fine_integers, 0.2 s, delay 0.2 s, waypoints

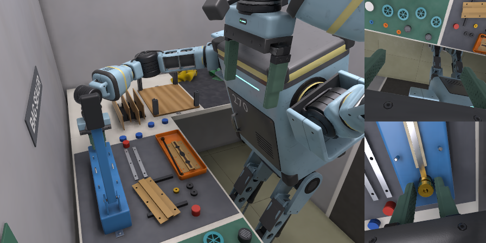R 594 -246 925, 0 -1 -100, 100 1 0, 28. L 335 289 1344, 0 0 -100, 0 -100 0, 110. Base. Camera 592 634 1529, -31 -79 -53, -93 37 -1
59357,-24552,92501,22013,22312,-132,2784,33451,28948,134385,-31413,-7,4,11000,0,0,0

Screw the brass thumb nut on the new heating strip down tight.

59233,-24137,92504,22014,22294,-110,2333,33481,28934,134385,-31416,-2,-7,11000,-18,55,-3
